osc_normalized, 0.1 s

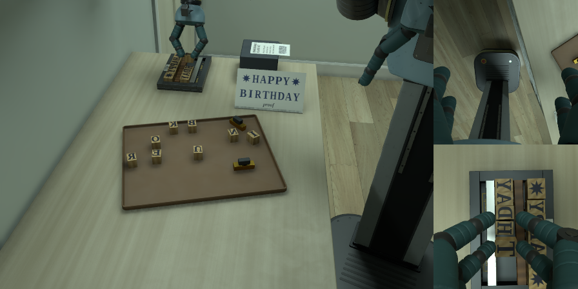R 35 -687 74, 40 13 -91, 34 -94 1, 20, tips 19 -18 131, 19 18 131, -19 19 131, -19 -19 131. L 404 -80 326, 0 0 -100, 0 -100 0, 112, tips 19 66 131, 19 -66 131, -19 -66 131, -19 66 131. Base. Camera 1010 -82 629, -70 -37 -61, -47 88 1

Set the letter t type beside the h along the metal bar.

[-0.008, -0.005, -0.008, 0.000, 0.000, 0.000, 0.63, 0.000, 0.000, 0.000, 0.000, 0.000, 0.000, 0.000, 0.000, 0.000, 0.000, 0.000, 0.000, 0.000, 0.000, 0.000, 0.000, 0.000, 0.000, -1.00, 0.000, 0.000, 0.000, 0.000, 0.000, 0.000, 0.000, 0.000, 0.000, 0.000, 0.000, 0.000, 0.000, 0.000, 0.000]
